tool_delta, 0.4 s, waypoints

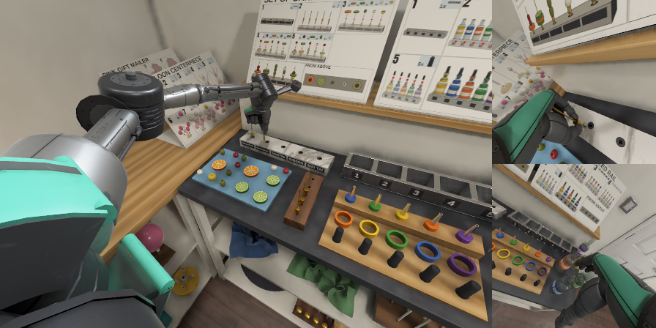R 384 235 88, 0 100 0, 65 0 76, 96, tips 15 -12 123, 21 106 124, 4 106 125, -13 107 122, -28 104 102. L 28 421 668, 8 100 3, 30 0 -95, 0, tips 15 -36 124, 16 -59 125, 7 -44 66, -10 -41 59, -21 -41 53. Base. Head 41 35. Camera 516, -6 66 75, 100 9 0

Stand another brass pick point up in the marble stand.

R500500501 L512500510500500500499t501493498i501505498m500500501r500500501l501500501 B500500500 E497499
